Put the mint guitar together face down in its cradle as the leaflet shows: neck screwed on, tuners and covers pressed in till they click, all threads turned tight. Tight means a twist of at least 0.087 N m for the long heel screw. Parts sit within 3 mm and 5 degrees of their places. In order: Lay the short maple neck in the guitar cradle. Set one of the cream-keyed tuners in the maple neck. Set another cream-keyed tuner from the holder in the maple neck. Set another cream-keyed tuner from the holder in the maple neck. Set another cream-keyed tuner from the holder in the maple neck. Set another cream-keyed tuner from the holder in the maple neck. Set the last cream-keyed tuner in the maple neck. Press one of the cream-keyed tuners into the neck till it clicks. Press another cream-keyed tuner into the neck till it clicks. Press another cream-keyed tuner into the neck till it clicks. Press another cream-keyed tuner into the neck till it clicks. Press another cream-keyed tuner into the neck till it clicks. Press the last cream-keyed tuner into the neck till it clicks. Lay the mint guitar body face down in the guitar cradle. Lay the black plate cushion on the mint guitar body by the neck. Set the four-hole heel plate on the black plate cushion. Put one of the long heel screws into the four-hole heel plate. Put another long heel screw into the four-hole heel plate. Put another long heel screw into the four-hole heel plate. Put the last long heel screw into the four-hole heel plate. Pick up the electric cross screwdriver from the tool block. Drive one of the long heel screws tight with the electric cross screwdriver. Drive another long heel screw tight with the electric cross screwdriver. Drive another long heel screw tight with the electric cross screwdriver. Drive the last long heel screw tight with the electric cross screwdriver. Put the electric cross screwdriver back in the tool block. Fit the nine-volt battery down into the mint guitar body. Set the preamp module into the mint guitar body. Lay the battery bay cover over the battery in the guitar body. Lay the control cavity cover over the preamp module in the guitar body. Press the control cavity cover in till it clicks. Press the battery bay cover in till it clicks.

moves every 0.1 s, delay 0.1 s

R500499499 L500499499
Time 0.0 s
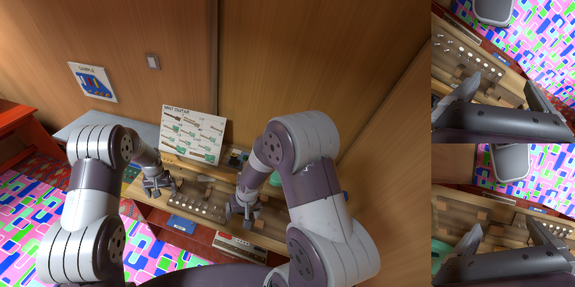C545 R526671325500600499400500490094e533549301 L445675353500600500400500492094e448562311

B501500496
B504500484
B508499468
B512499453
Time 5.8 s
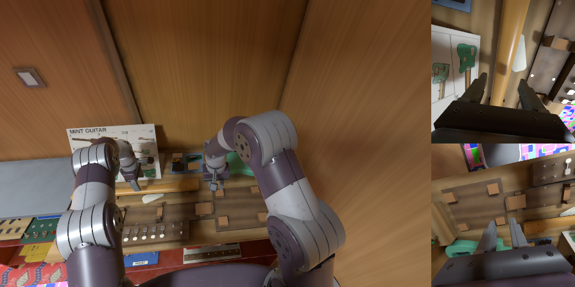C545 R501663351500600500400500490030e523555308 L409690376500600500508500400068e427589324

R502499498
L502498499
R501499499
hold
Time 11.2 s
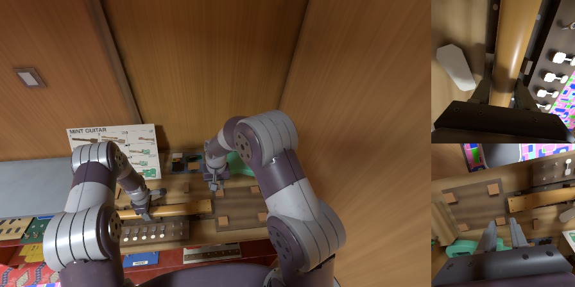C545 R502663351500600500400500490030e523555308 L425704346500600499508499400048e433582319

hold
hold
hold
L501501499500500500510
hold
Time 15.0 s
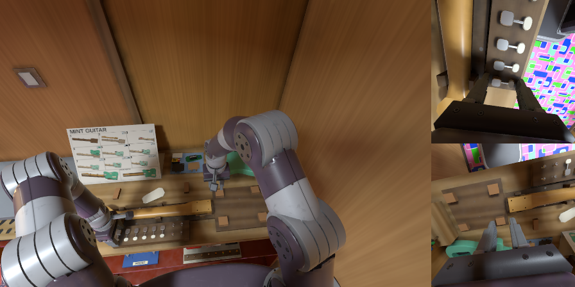C545 R502663351500600500400500490030e523555309 L400702321500600500508500400053e412577305

hold
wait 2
L501491499
L501478499
L500469499
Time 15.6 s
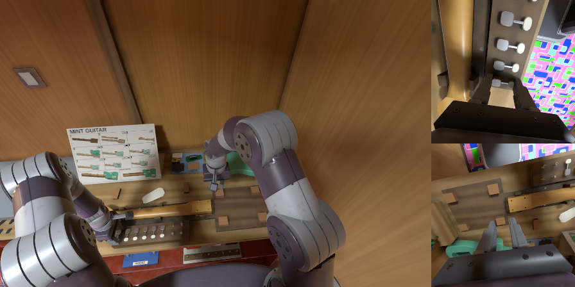C545 R502663351500600500400500490030e523555309 L400702321500600500508500400046e413576304

L499466499
L491472501
L480483504
L468493508
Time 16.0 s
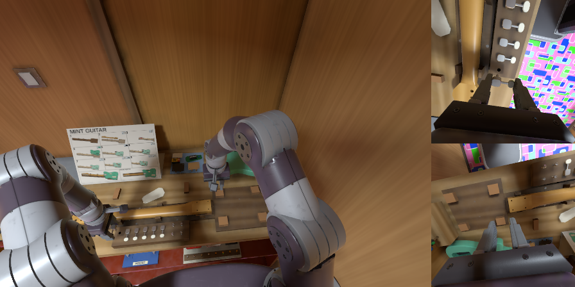C545 R502663351500600500400500490030e523555309 L399689321500600501508501400046e416566299

L458498511
L452499512
L451498512
L451498512
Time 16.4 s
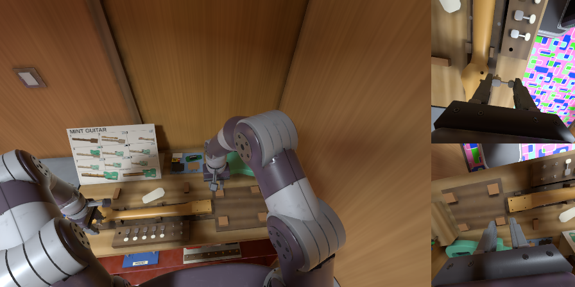C545 R502663351500600500400500490030e523555309 L381686325501600500508500400046e408570298

L451498512
L452499511
L457500510
L468503508
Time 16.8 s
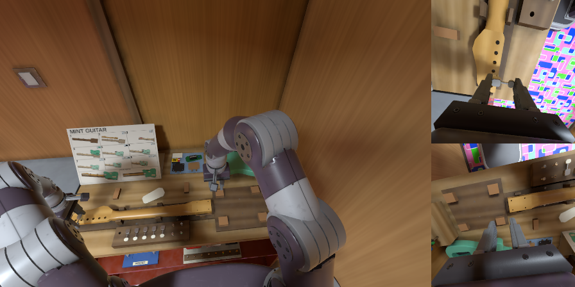C545 R502663351500600500400500490030e523555309 L363686330501600500508500400046e398579299

L481508505
L492509502
L498505500
hold
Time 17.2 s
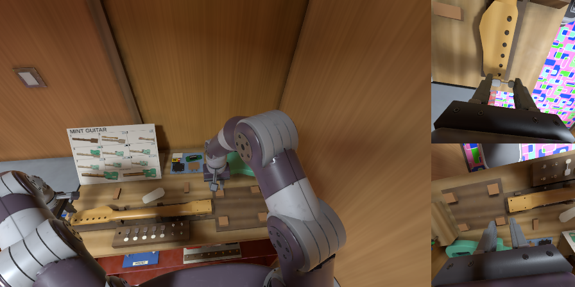C545 R502663351500600500400500490030e523555308 L351689333500600500508500400046e393587300

hold
hold
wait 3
L501501497
L501503495
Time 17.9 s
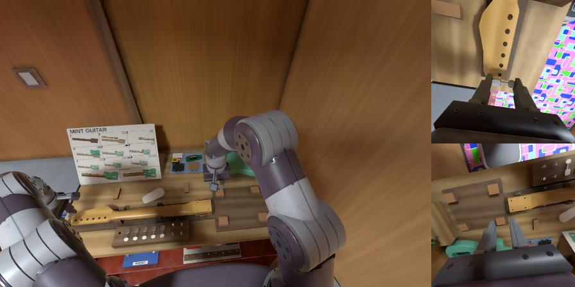C545 R502663351500600500400500490030e523555309 L350690333500600500508500400046e393588300

L501505496
L501507498
L501513499
L501516499
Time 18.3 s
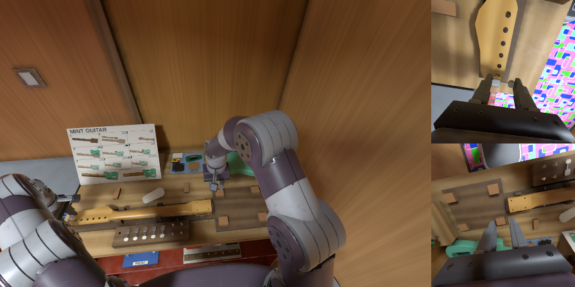C545 R502663351500600500400500490030e523555309 L350693332500600500508500400046e392589300

L501511499
L501503499
hold
hold
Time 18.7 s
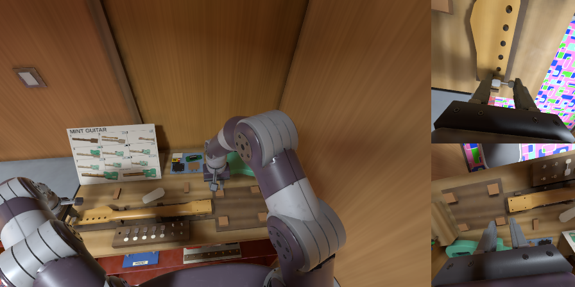C545 R502663351500600500400500490030e523555309 L350697332500600500508500400046e392593300

L501499499500500500511
hold
hold
hold
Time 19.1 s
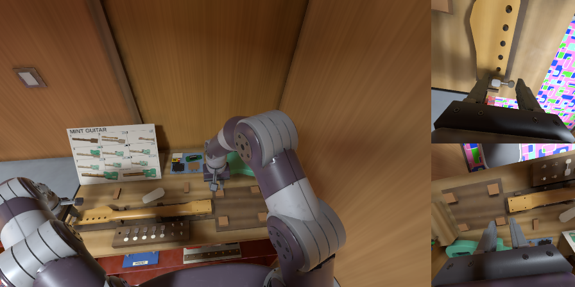C545 R502663351500600500400500490030e523555309 L350698332500600500508500400057e392593300

L502496499
L503486499
L505477499
L514479497
L525487494
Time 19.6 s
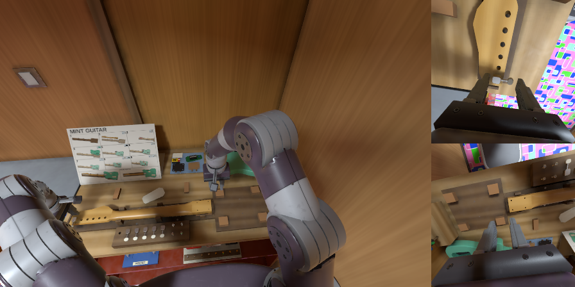C545 R502663351500600500400500490030e523555308 L351693332500600500508500400057e393588300

L538494492
L547498491
L551499490
L552500490
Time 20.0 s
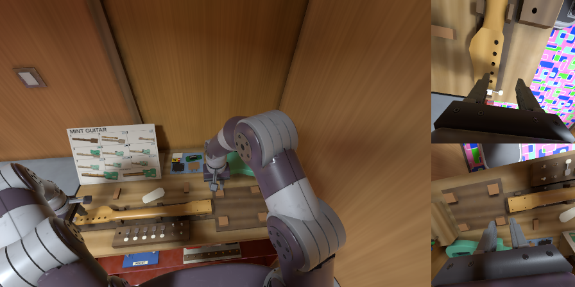C545 R502663351500600500400500490030e523555309 L363690330500600501508501400057e400578299

L552500490499500500500
R501499499 L552500490
L553500490
L551500490
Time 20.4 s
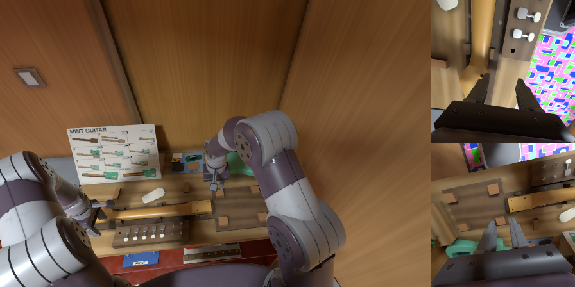C545 R502663351500600500400500490030e523555309 L387690325499600500508500400057e410571300

L545501491
L539504492
Re500501500 L525510495e507504511
L513515497
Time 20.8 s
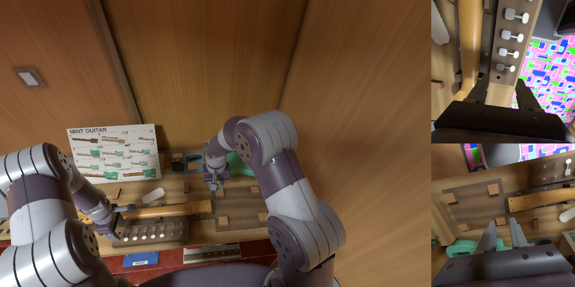C545 R502663351500600500400500490030e523555309 L406691322499600500508500400057e420567302

L505511499
hold
hold
hold
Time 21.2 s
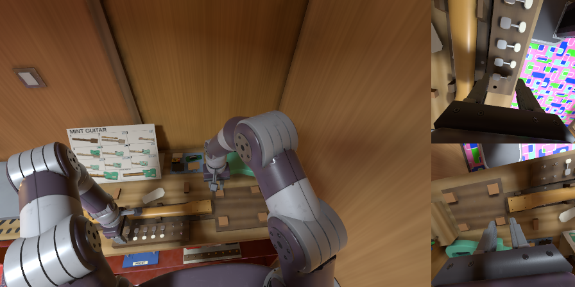C545 R502663351500600500400500490030e523555308 L410695321500600500508500400057e420570305

hold
hold
hold
hold
L500505500500499500500
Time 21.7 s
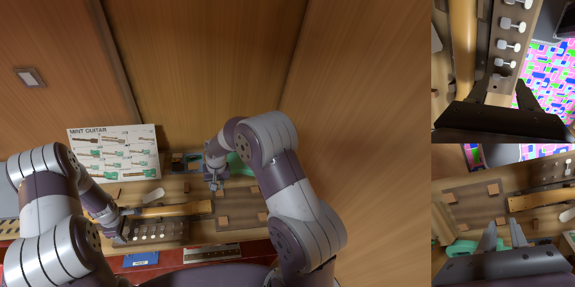C545 R502663351500600500400500490030e523555308 L409695321500600500508500400057e420570305

L500512500
L500515500
L500513500
L501507499
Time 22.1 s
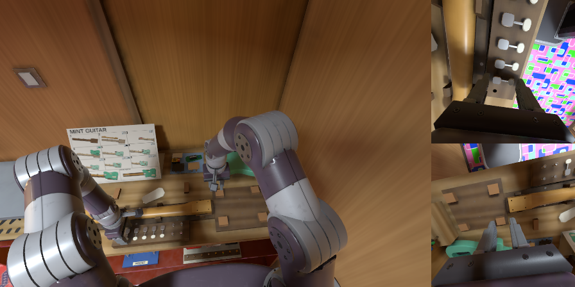C545 R502663351500600500400500490030e523555308 L409701321500600499509499400057e419574307

hold
L501499499
hold
L500499500500500500479
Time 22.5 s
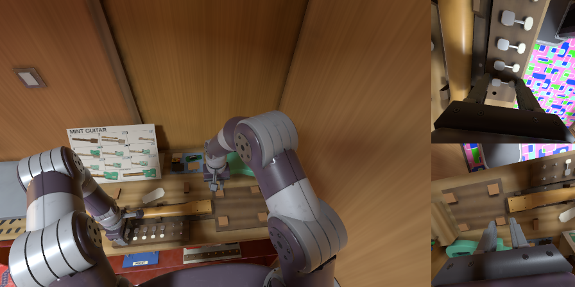C545 R502663351500600500400500490030e523555308 L409702322500600500509500400057e418576308

hold
hold
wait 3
L501497499
L501486499
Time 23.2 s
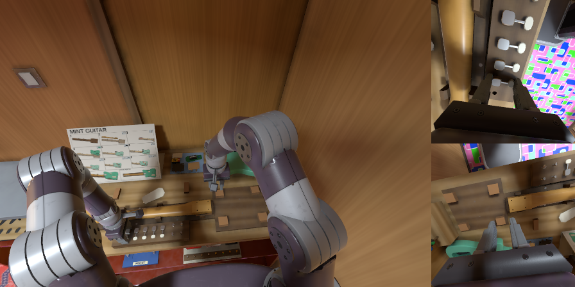C545 R502663351500600500400500490030e523555309 L409702322500600499509499400046e418576308

L501473499
L499466499
L496467500
L485477503
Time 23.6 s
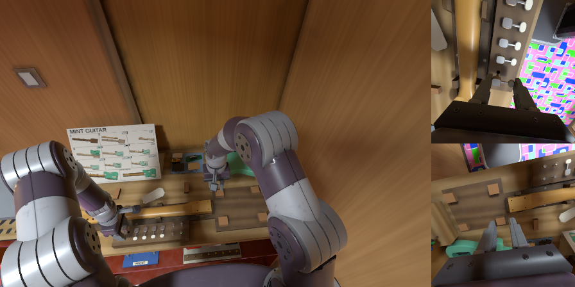C545 R502663351500600500400500490030e523555308 L408691322499600500509500400046e420568304

L472489505
L459497508
L452499510
L449499510
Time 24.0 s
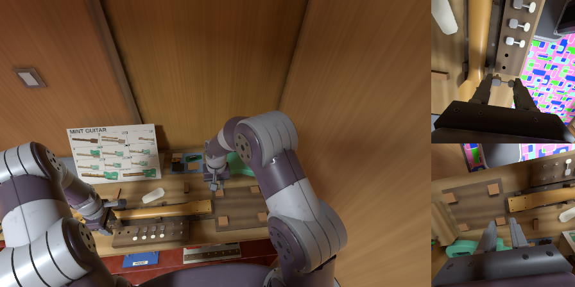C545 R502663351500600500400500490030e523555308 L395686325501600499509499400046e416566300

L448499510501501501500
L448499510
L449499510
L453499509
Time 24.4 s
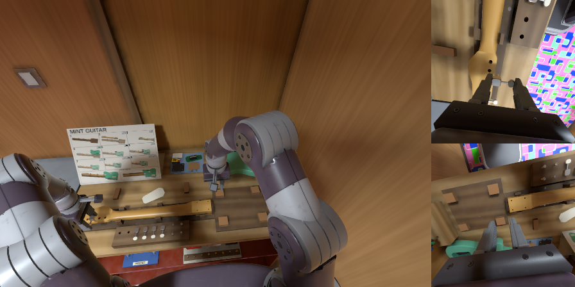C545 R502663351500600500400500490030e523555308 L375687329501600500508500400046e405573300

L458500508
L471505505
L485510503
L495508501
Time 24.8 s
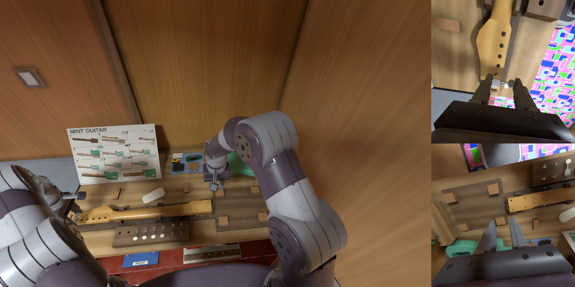C545 R502663351500600500400500490030e523555308 L357688332501600500508500400046e397582300

hold
hold
hold
hold
hold
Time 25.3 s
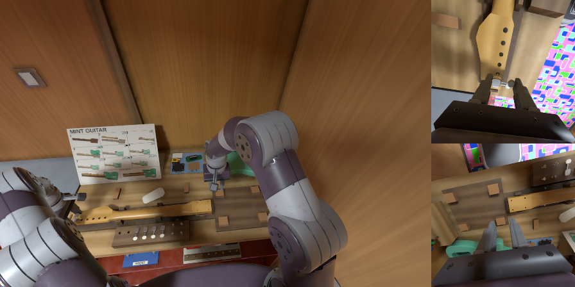C545 R502663351500600500400500490030e523555308 L356690333500600500508500400046e396584300

hold
L501500499
L501503499500499500500
L501505499
L501507499
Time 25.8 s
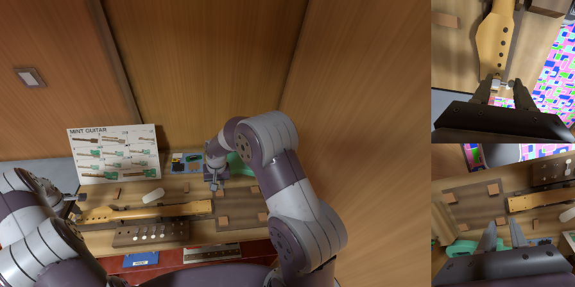C545 R502663351500600500400500490030e523555308 L356691333500600500509500400046e395585301

L501512499
L501516499
L501511499
hold
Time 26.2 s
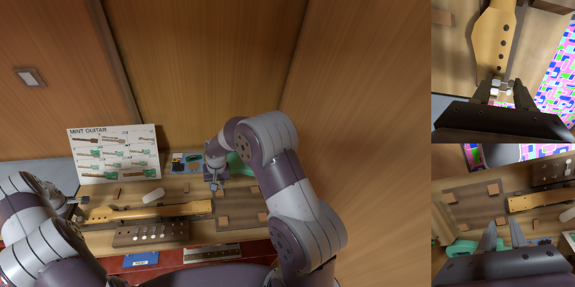C545 R502663351500600500400500490030e523555308 L356697332500600500509500400046e394589301

hold
L501499499500500500511
hold
hold
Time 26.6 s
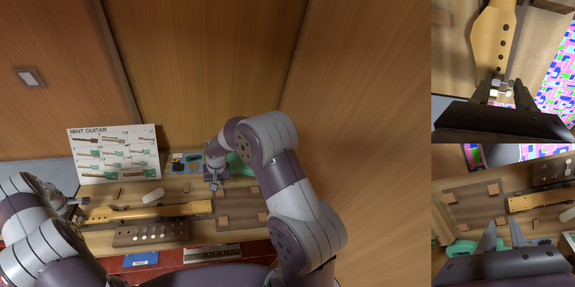C545 R502663351500600500400500490030e523555308 L356698332500600500509500400057e394590302

hold
L502496499
L503486499
L506477499
L516480497
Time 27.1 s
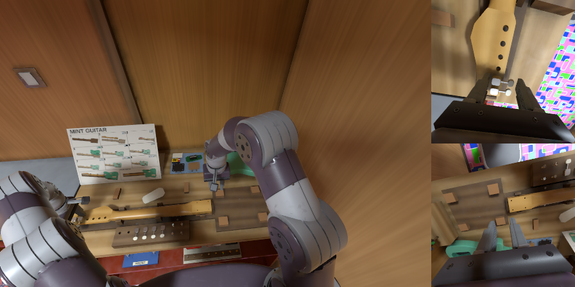C545 R502663351500600500400500490030e523555308 L357695332500600500509500400057e395588301

L527488494
L540494493
L549498492
L553500491
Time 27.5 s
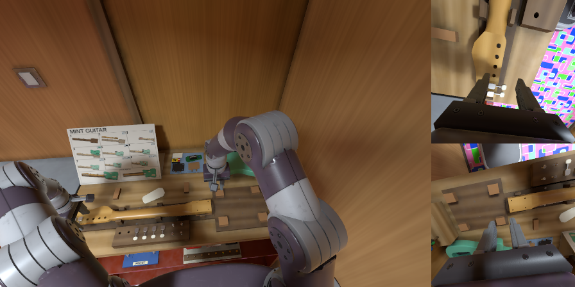C545 R502663351500600500400500490030e523555308 L364690331500600500509500400057e401578301

L553500490
L554500490500501499500
L554500490
L554500491
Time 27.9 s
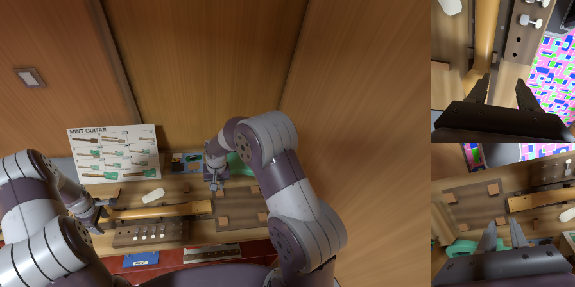C545 R502663351500600500400500490030e523555308 L389690327499600500508500400057e411571302

L553500491
L547501491
L540503493
L527510495
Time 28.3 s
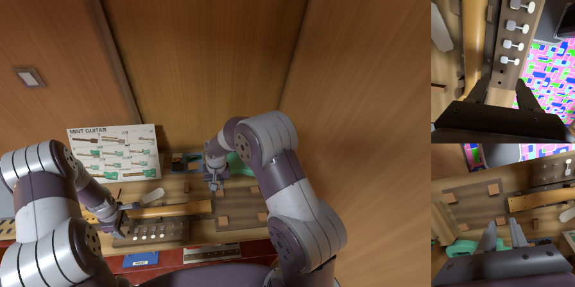C545 R502663351500600500400500490030e523555308 L411690323500600500508500400057e423567304

L514515497
L505511500
hold
hold
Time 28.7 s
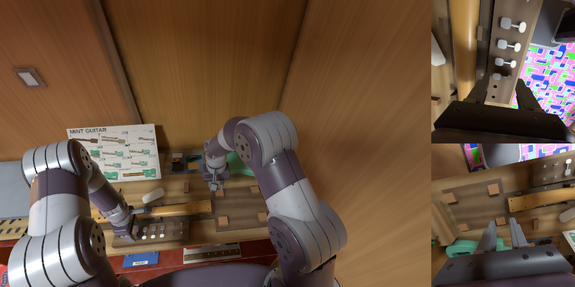C545 R502663351500600500400500490030e523555308 L418695322500600500508500400057e426570307

hold
hold
hold
hold
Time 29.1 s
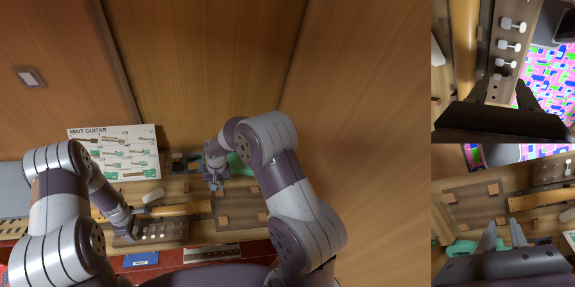C545 R502663351500600500400500490030e523555308 L418695322500600500508500400057e426570307

hold
L500506499499500500500
L500512499
L500514500
L501513500
